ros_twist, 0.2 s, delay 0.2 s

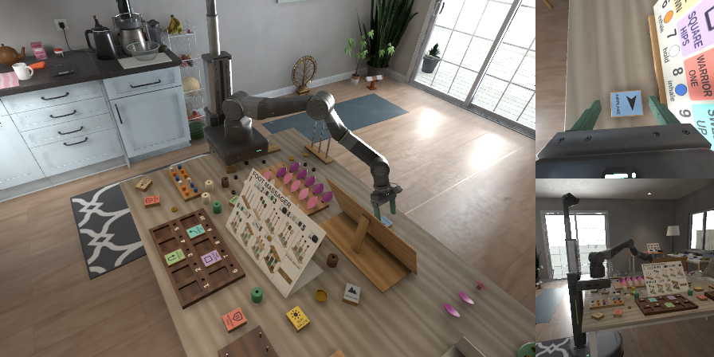R 827 323 64, 47 1 -88, 2 -100 0, 86. Base. Camera 1301 -629 1042, -63 42 -65, 53 84 3

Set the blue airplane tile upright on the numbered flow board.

twist: {linear: {x: -0.003, y: 0.000, z: -0.003}, angular: {x: 0.00, y: 0.00, z: 0.00}}
gripper: {position: 0.086}
cmd_vel: {linear: {x: 0.000, y: 0.000}, angular: {z: 0.00}}
